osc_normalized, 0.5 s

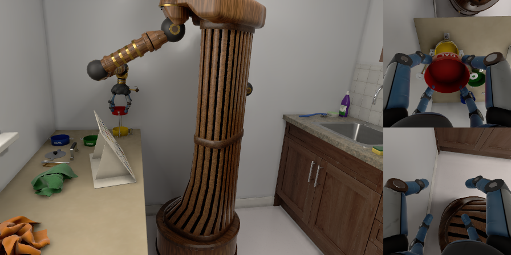R 39 -340 651, -37 -42 -83, -20 90 -38, 126, tips 0 -73 179, 73 0 179, 0 73 179, -73 0 179. L 602 155 992, 5 7 -100, -100 2 -5, 104, tips 0 61 178, 61 0 178, 1 -62 178, -62 0 178. Base. Camera -817 1411 1447, 52 -80 -30, -83 -55 5

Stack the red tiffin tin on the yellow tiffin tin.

[0.000, 0.000, 0.000, 0.000, 0.000, 0.000, -0.29, 0.000, 0.000, 0.000, 0.000, 0.000, 0.000, 0.000, 0.000, 0.000, 0.000, 0.000, 0.000, -0.001, 0.002, -0.244, 0.000, 0.000, -0.007, 0.10, 0.000, 0.000, 0.000, 0.000, 0.000, 0.000, 0.000, 0.000, 0.000, 0.000, 0.000, 0.000, 0.000, 0.000, 0.000]
